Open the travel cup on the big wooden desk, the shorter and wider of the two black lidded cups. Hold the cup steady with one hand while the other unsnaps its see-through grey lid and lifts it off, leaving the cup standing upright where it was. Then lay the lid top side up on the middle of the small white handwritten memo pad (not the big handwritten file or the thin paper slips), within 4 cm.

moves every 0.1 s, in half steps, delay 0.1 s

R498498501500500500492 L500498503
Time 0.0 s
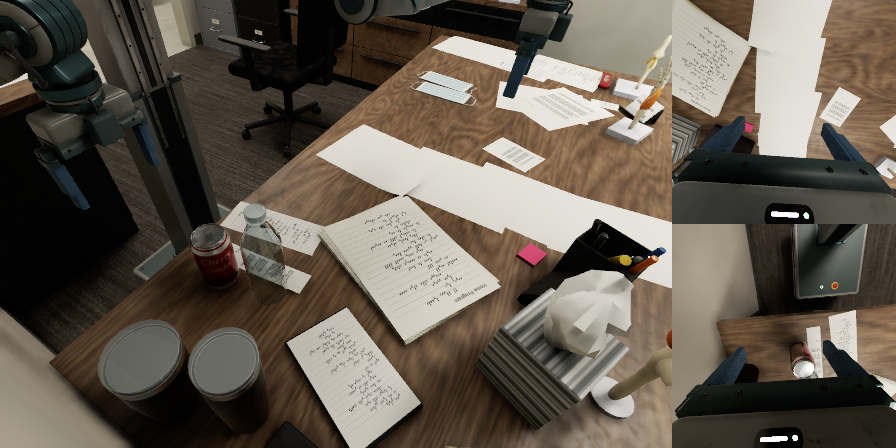C546 R420585356500600500552500585110e335560367 L588571417500600500552500585110e514545462

R509504498496502495500
R522514492494506490500
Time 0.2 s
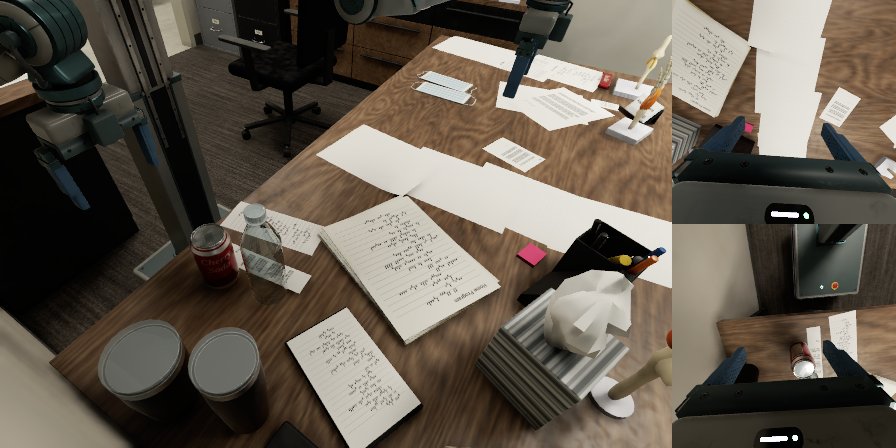C546 R420585356500600500552500585110e335560367 L588571417500600500552500585110e514545462

R538526483488510479500
R551536473482514473500
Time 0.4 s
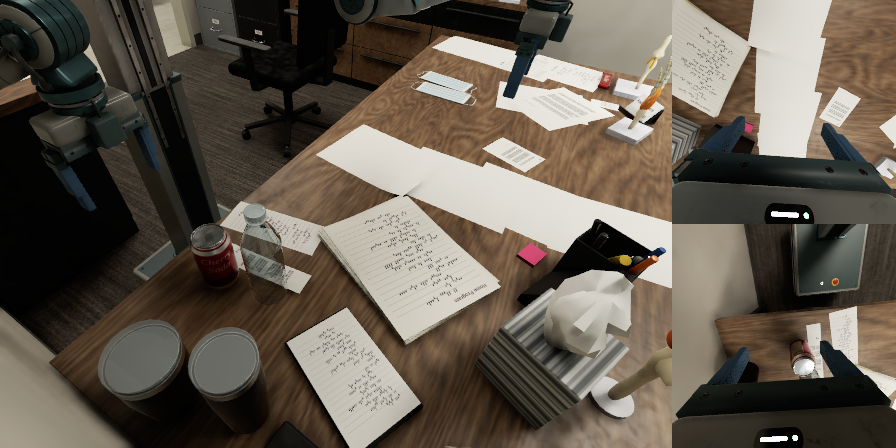C546 R421586355502600499553500585102e335561368 L588571417500600500552500585110e514544462

R552538462477516467500
R548536452473518465500
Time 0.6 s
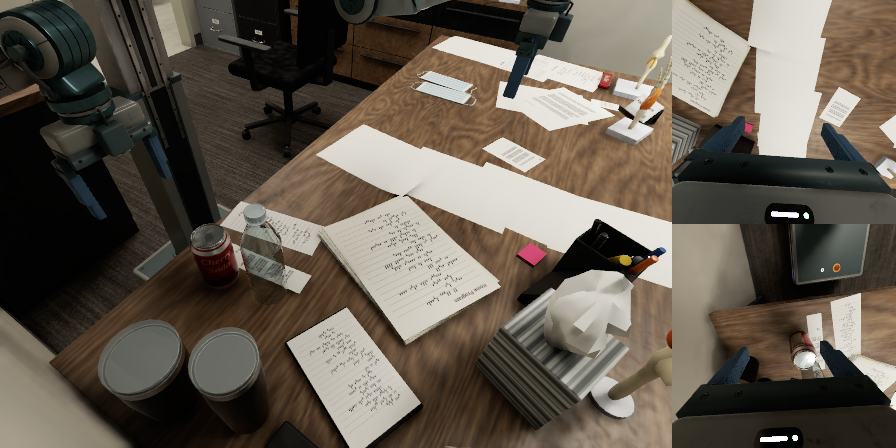C546 R426590353510599494557500582102e335562371 L588571417500600500552500585110e514544462

R539532444471520462500
R529526439468520462500
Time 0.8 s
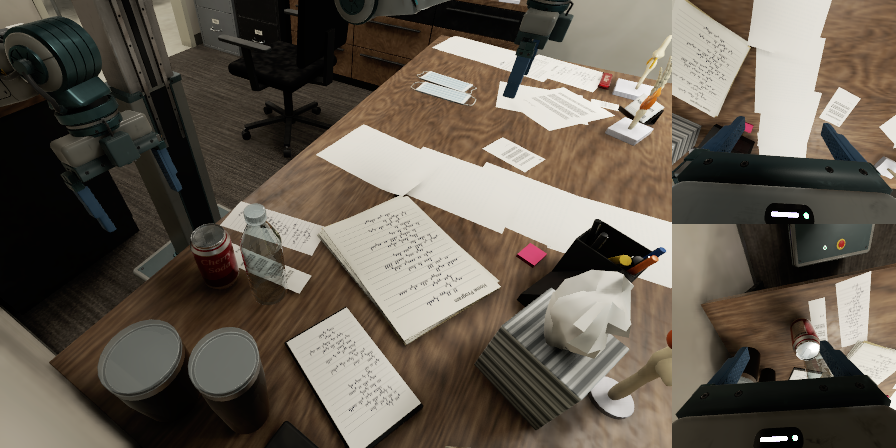C546 R429592350516598488560500580102e334563375 L588571417500600500552500585110e514544462

R521520435468520462500
R513514434466520463500
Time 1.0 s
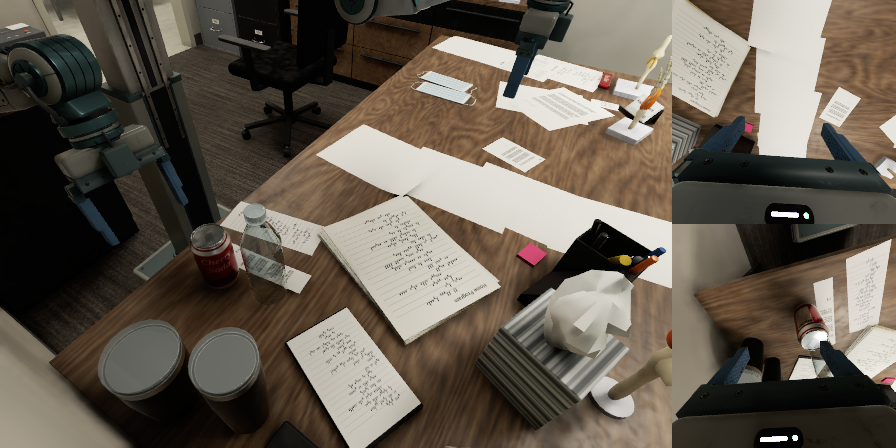C546 R432595344527593477565500576102e332561377 L588571417500600500552500585110e514544462

R507510431468520465500
R503508432466520466500
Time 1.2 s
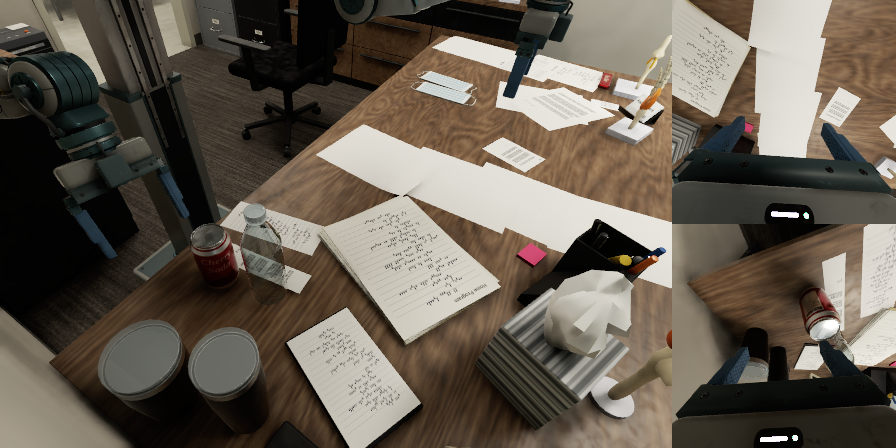C546 R433597338534588467569500572102e328559378 L588571417500600500552500585110e514544462

R502510433465518467500
R500512435463518466500
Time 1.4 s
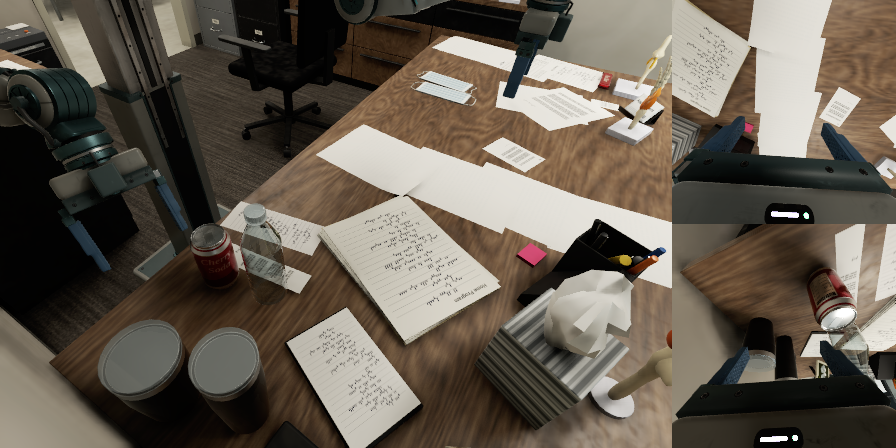C546 R433598333539581457573500568102e325557378 L588571417500600500552500585110e514544462

R498518436462520467500
R498524439461520470500
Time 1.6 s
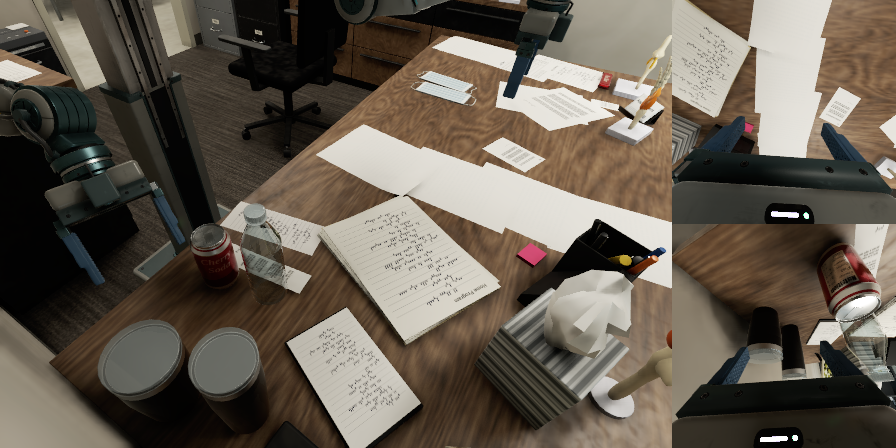C546 R434599327544573448577500564102e323556380 L588571417500600500552500585110e514544462

R499530443461520470500
R502536446461520472500
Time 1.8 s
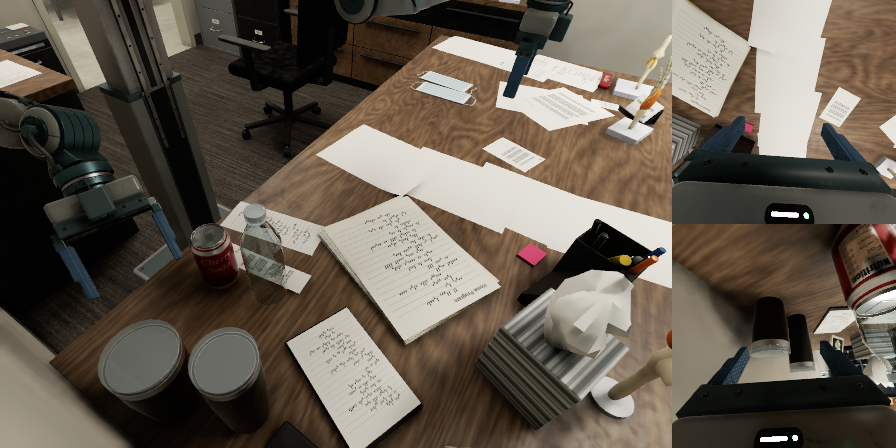C546 R433601322546563438580500560102e322557384 L588571417500600500552500585110e514544462

R503540453463518474500
R503544461466516479500
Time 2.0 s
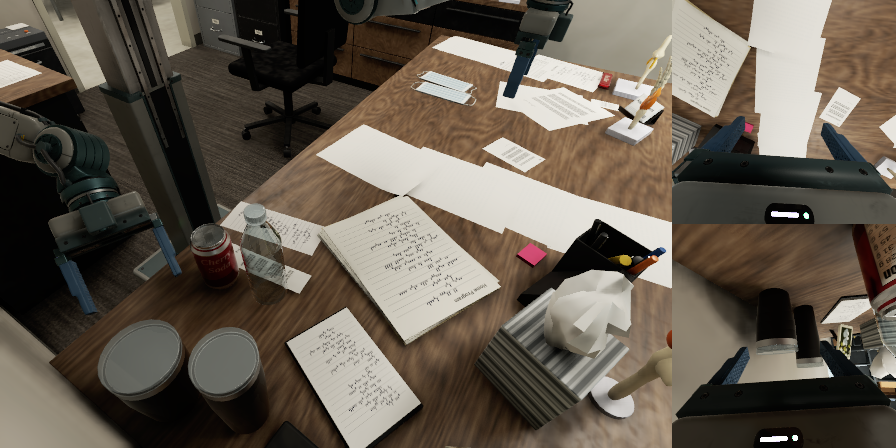C546 R433604318547553429583500555102e324559389 L588571417500600500552500585110e514544462

R503544469472512482500
R503542476478510487500
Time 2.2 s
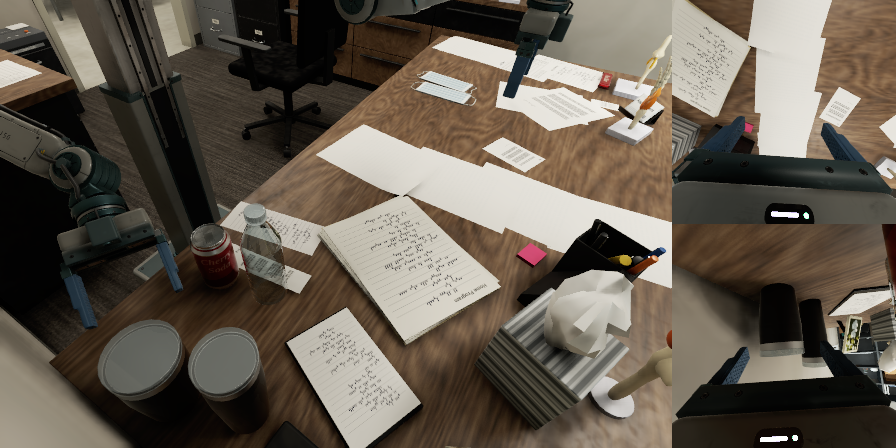C546 R434607315546546424585500552102e328562393 L588571417500600500552500585110e514544462

R503532485484506490500
R502518493
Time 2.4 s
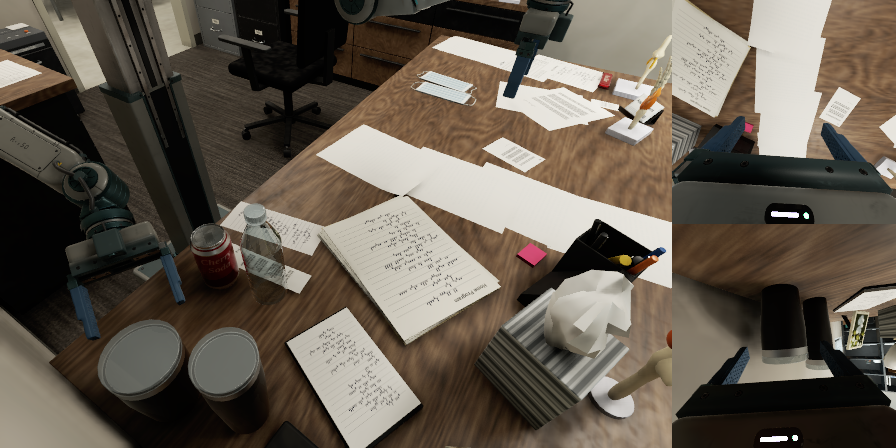C546 R434611312546537419587500549102e331564396 L588571417500600500552500585110e514544462

hold
hold
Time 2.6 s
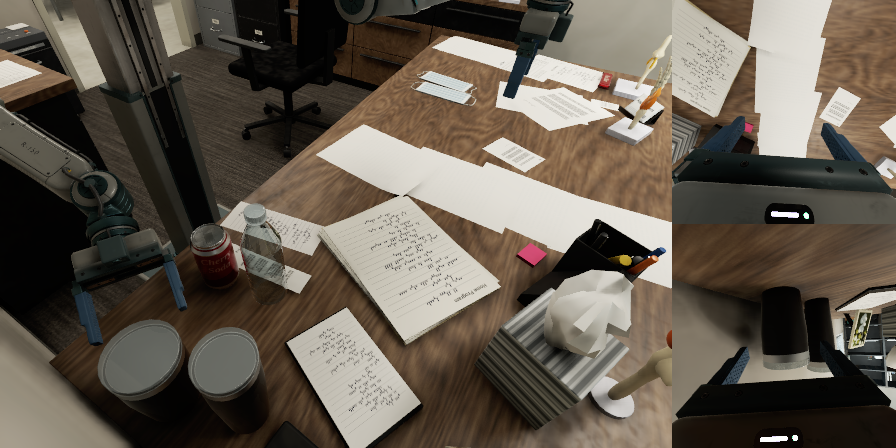C546 R434613312545534418588500548102e333565397 L588571417500600500552500585110e514544462

hold
hold
hold
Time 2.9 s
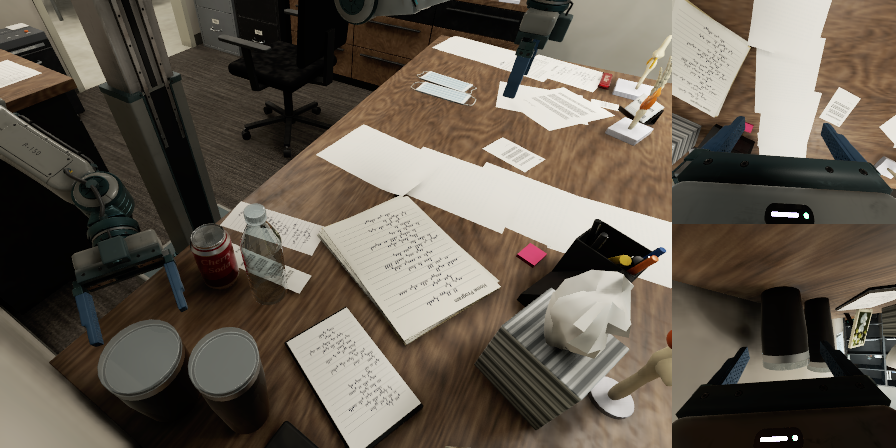C546 R434613312545534418588500548102e333566397 L588571417500600500552500585110e514544462

hold
R498496504
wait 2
R498496501
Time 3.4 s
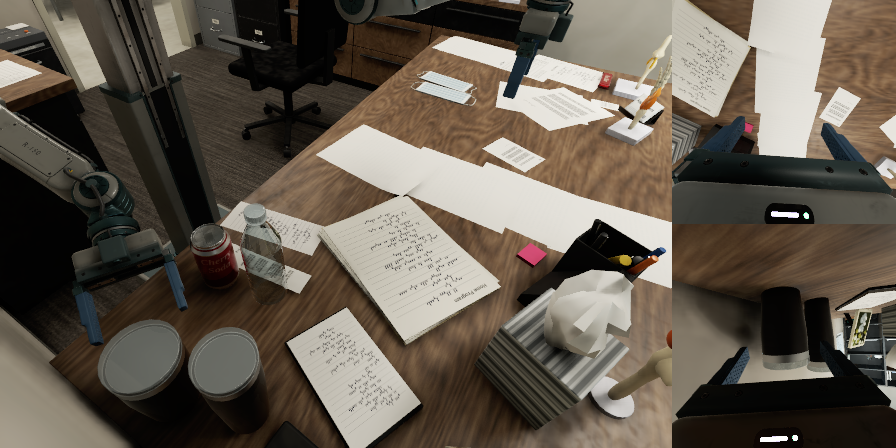C546 R434613312545534418588500548102e333566398 L588571417500600500552500585110e514544462

R498496501
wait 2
R512506477
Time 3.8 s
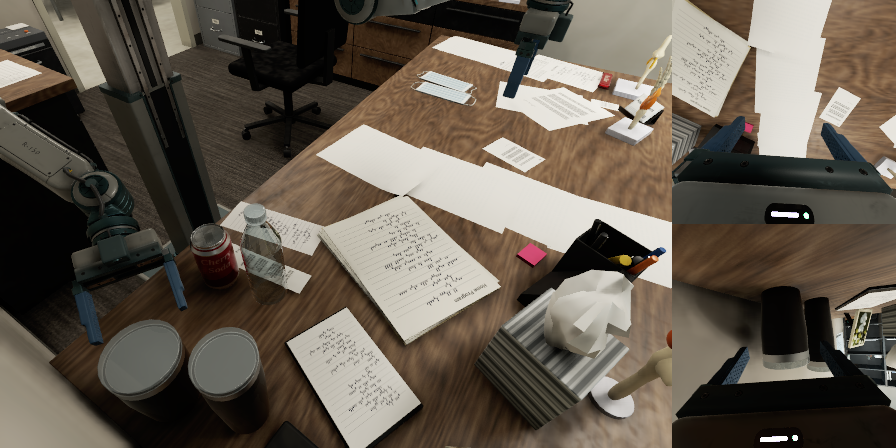C546 R434613312545534418588500548102e333566398 L588571417500600500552500585110e514544462

R525514453
R537522432
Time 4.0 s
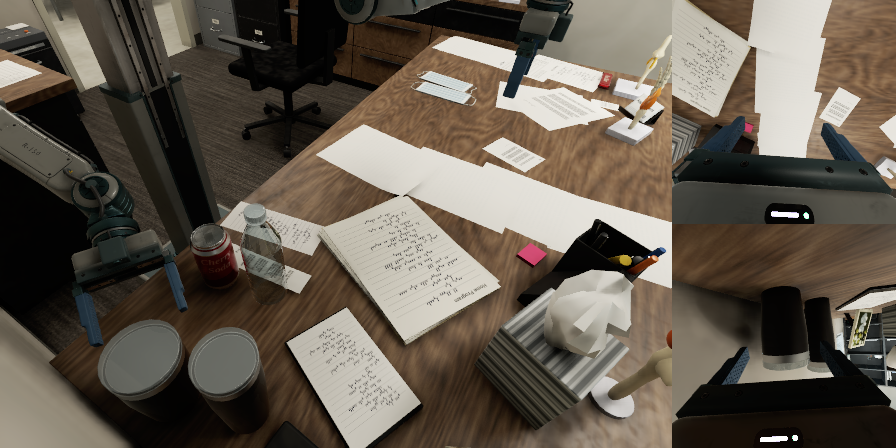C546 R435613310545534418588500548102e334566397 L588571417500600500552500585110e514544462

R540526427
R536524434
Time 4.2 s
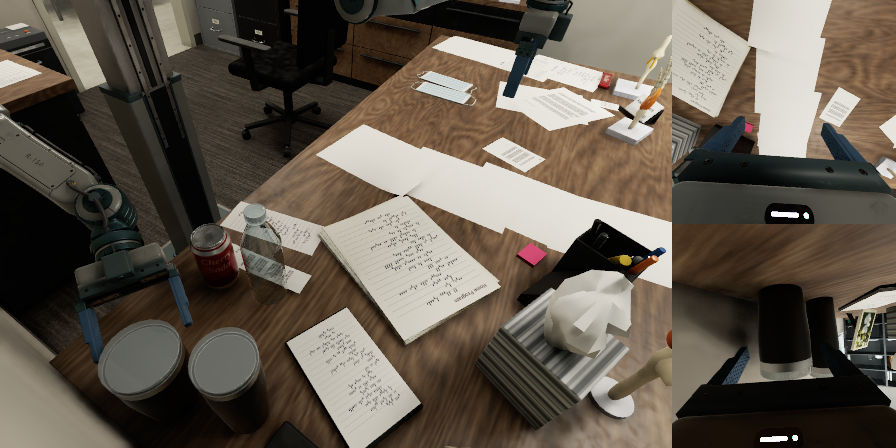C546 R438615305546534418587500548102e337567393 L588571417500600500552500585110e514544462

R529518447
R517510467
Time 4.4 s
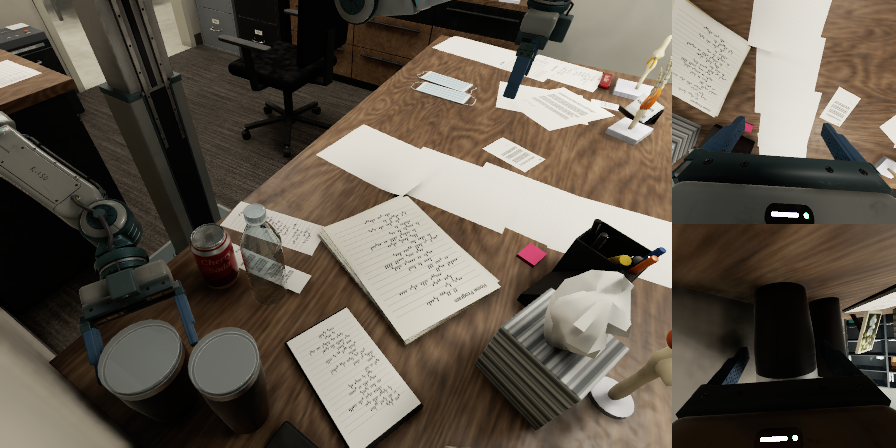C546 R441618299545534418588500548102e341569389 L588571417500600500552500585110e514544462

hold
hold
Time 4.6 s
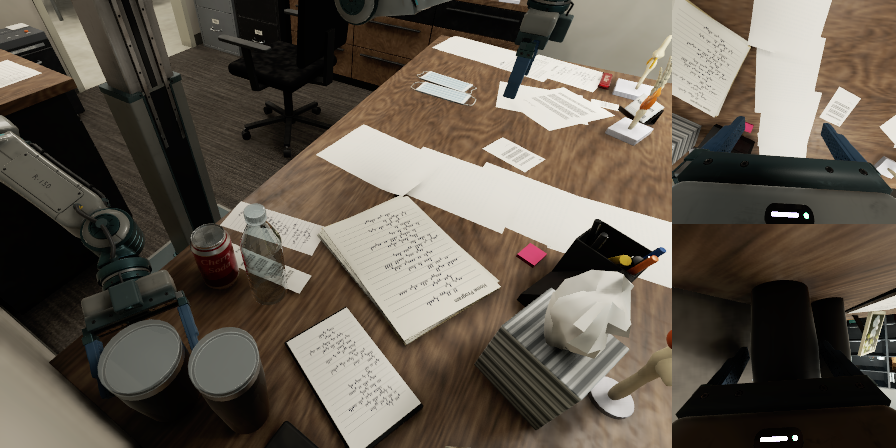C546 R442619296545534418588500548102e344570386 L588571417500600500552500585110e514544462

R500498500500500500468
hold
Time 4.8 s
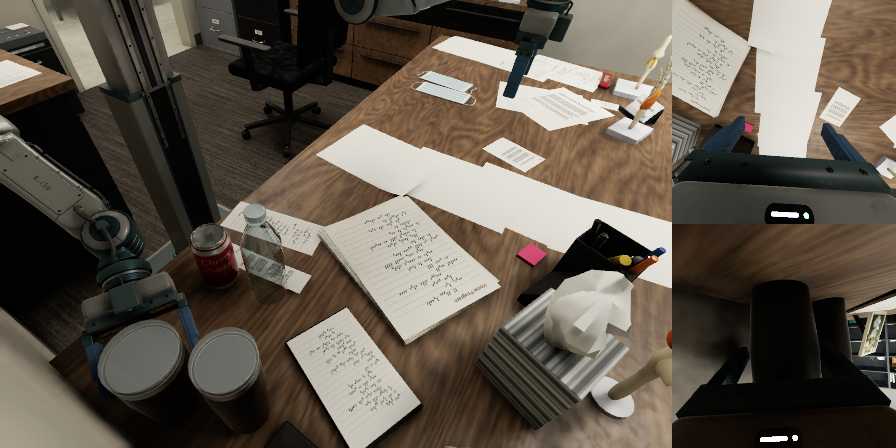C546 R443619296545534418588500548102e344570386 L588571417500600500552500585110e514544462

hold
hold
hold
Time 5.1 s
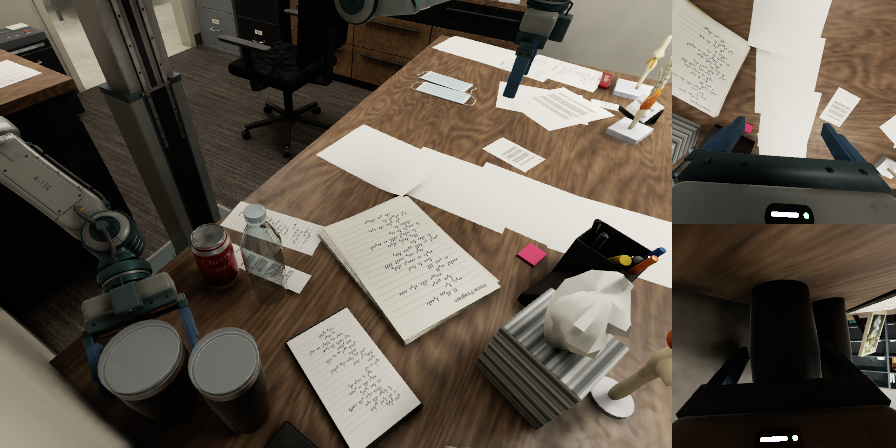C546 R443619296545534418588500548093e344570386 L588571417500600500552500585110e514544462

hold
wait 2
R498476510 L480512501496506495500
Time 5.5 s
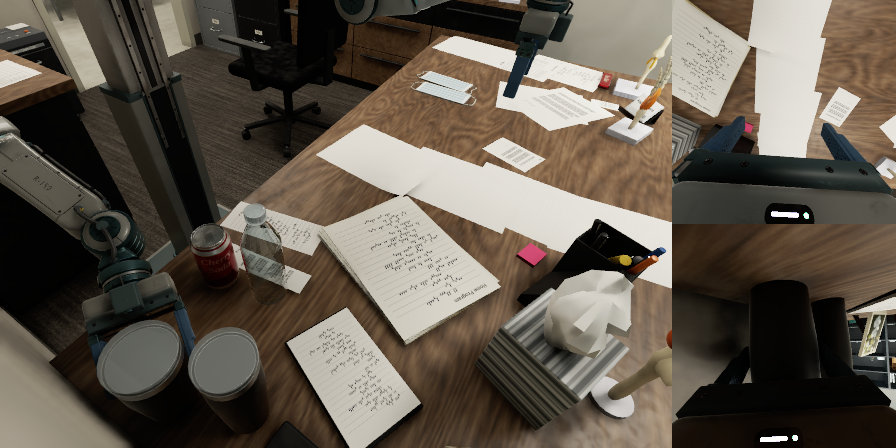C546 R443619296545534418588500548090e344570385 L588571417500600500552500585110e514544462

R500452518 L460528499493512488500
R501422538500492500500 L436546499486520480500
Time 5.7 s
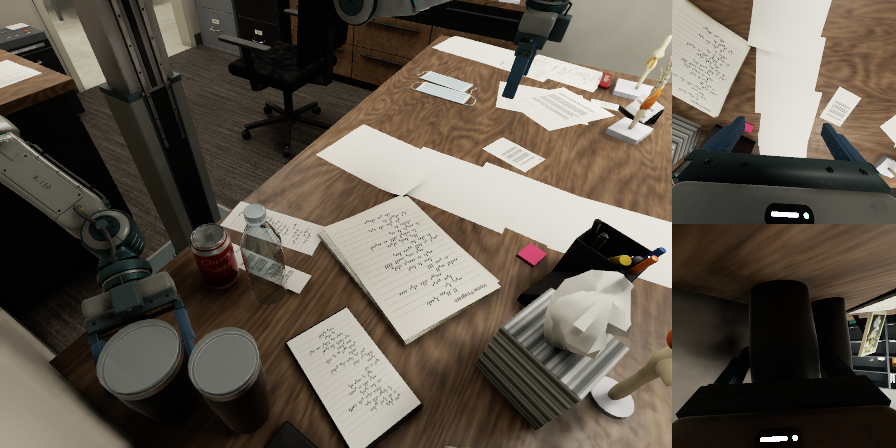C546 R443618296545534418588500548090e344570386 L587572417501600499553500585110e514545462

R502400558500482500500 L422552500481526474500
R503388581499470498500 L414552504478532471500
